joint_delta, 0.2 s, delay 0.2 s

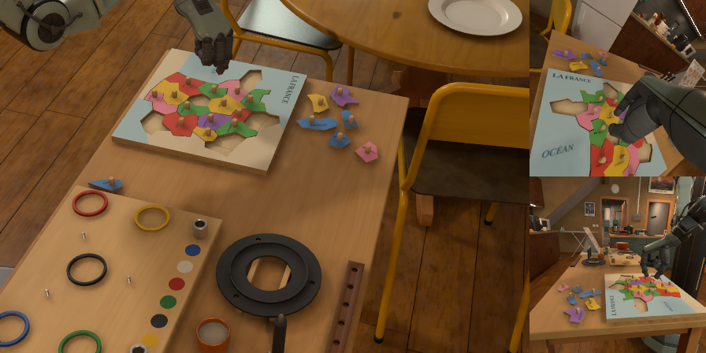R joints -53 29 72 -39 -105 92, 521 377 97, 1 -1 -100, 67 -74 1, 8, tips 19 37 148, 21 76 150, 8 53 89, -14 48 79. Torso joints 682. Base. Camera 690 -954 1019, -2 73 -68, 100 7 4

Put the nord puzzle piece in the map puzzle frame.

R502509565489444451501t500499500i499499500m500500500r500500499
